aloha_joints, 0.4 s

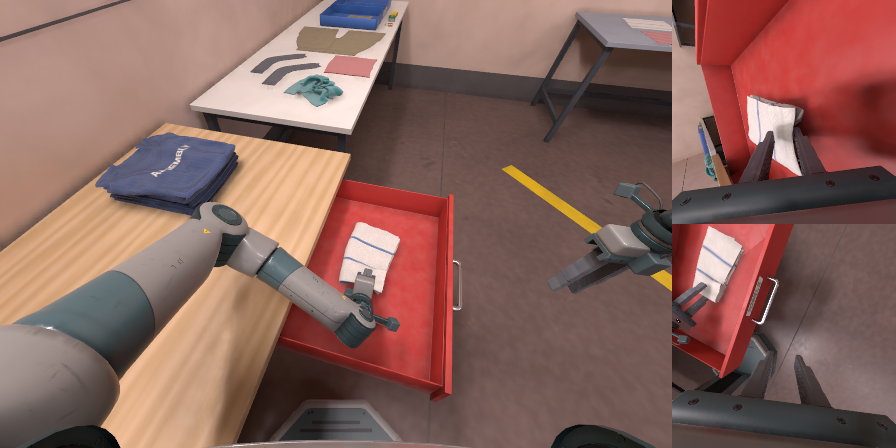R joints 85 92 -95 121 95 -75 28, 398 -485 913, 0 20 -98, -1 -98 -20, 39. L joints 64 2 -127 102 2 -83 28, 530 -95 695, 76 -21 -62, -60 17 -78, 36. Torso joints 714. Base. Head 0 50. Camera 131 -3 1435, 64 0 -77, 0 -100 0
[1.115, 0.042, -2.209, 1.789, 0.031, -1.453, 0.490, 0.28, 1.484, 1.601, -1.667, 2.105, 1.661, -1.314, 0.481, 0.30, 0.714, 0.000, 0.000, 0.000, -0.001, 0.874]

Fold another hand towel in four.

[1.101, 0.058, -2.209, 1.858, 0.033, -1.501, 0.489, 0.28, 1.484, 1.601, -1.667, 2.105, 1.661, -1.314, 0.481, 0.30, 0.714, 0.000, 0.000, 0.000, -0.001, 0.874]
